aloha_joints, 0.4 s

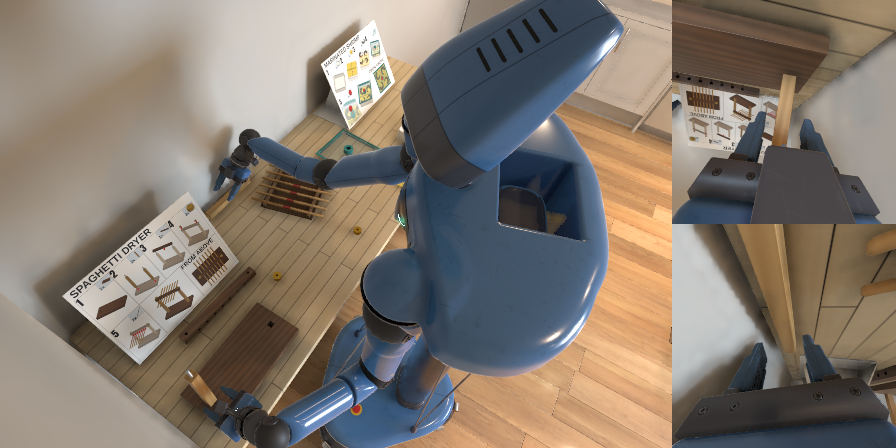R joints 19 43 49 36 -81 -98, 724 -296 61, 36 49 -79, -92 30 -24, 52. L joints 51 -8 124 50 -89 123, 435 382 119, 78 -25 -58, 31 95 1, 50. Torso joints 690. Base. Camera 125 571 1234, 12 -58 -81, -97 -25 4
[0.886, -0.139, 2.171, 0.866, -1.560, 2.148, 0.54, 0.324, 0.753, 0.850, 0.625, -1.409, -1.704, 0.55, 0.690, 0.000, 0.000, 0.000]

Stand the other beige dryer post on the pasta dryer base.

[0.886, -0.139, 2.171, 0.866, -1.560, 2.148, 0.54, 0.311, 0.763, 0.762, 0.625, -1.328, -1.733, 0.55, 0.690, 0.000, 0.000, 0.000]
